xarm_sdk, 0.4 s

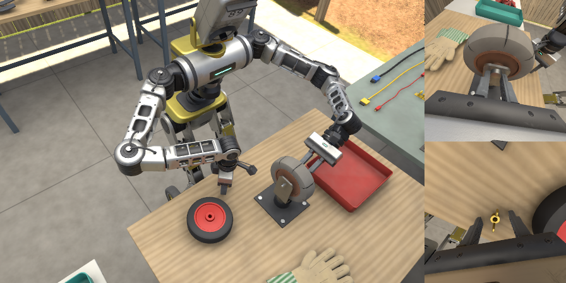R 379 -181 14, 0 0 -100, 73 -69 0, 57. L 545 -9 149, 2 -82 -57, -100 -3 0, 23. Base. Camera 777 -563 918, -50 40 -77, 59 81 3
right.set_servo_cartesian([378.6, -180.9, 14.4, -180.0, 0.4, 46.6])
right.set_gripper_position(440)
left.set_servo_cartesian([545.0, -9.1, 149.2, 179.8, -55.2, -88.2])
left.set_gripper_position(176)
base.move(0.0, 0.0, 0.0)

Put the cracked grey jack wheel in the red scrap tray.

right.set_servo_cartesian([378.6, -180.9, 18.5, -180.0, 0.3, 46.7])
right.set_gripper_position(526)
left.set_servo_cartesian([545.1, -9.0, 149.3, 180.3, -55.2, -88.6])
left.set_gripper_position(0)
base.move(-0.1, 0.1, 0.0)
